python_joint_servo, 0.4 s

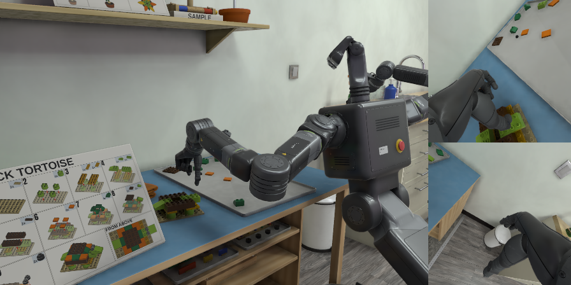R joints 68 123 -26 132 112 -66 24, 319 -387 1003, 0 0 -100, 100 0 0, 96, tips 15 -12 123, 21 106 124, 4 106 125, -13 107 122, -28 104 102. L joints 130 115 -104 115 90 -67 -10, 364 509 839, 2 1 -100, -98 19 -2, 40, tips 15 -6 122, 16 -78 111, 6 -44 74, -10 -40 66, -21 -39 60. Torso joints 152. Base. Camera -657 1149 1254, 79 -57 -23, -58 -81 0
right.servo_j([1.184, 2.155, -0.462, 2.306, 1.956, -1.160, 0.424])
right.gripper.move(0.096)
right.move_thumb(0.015, -0.012, 0.123)
right.move_index(0.021, 0.106, 0.124)
right.move_middle(0.004, 0.106, 0.125)
right.move_ring(-0.013, 0.107, 0.122)
right.move_little(-0.028, 0.104, 0.102)
left.servo_j([2.260, 2.000, -1.820, 2.011, 1.576, -1.165, -0.176])
left.gripper.move(0.040)
left.move_thumb(0.015, -0.006, 0.122)
left.move_index(0.016, -0.078, 0.111)
left.move_middle(0.006, -0.044, 0.074)
left.move_ring(-0.010, -0.040, 0.066)
left.move_little(-0.021, -0.039, 0.060)
torso.move(0.152)
base.move(0.000, 0.000, 0.000)

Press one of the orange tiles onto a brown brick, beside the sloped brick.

right.servo_j([1.182, 2.153, -0.467, 2.308, 1.951, -1.156, 0.426])
left.servo_j([2.232, 1.775, -1.929, 2.168, 1.396, -1.046, 0.239])
left.gripper.move(0.025)
left.move_thumb(0.016, -0.020, 0.112)
left.move_index(0.017, -0.069, 0.106)
left.move_ring(-0.010, -0.040, 0.065)
left.move_little(-0.021, -0.039, 0.059)
torso.move(0.153)
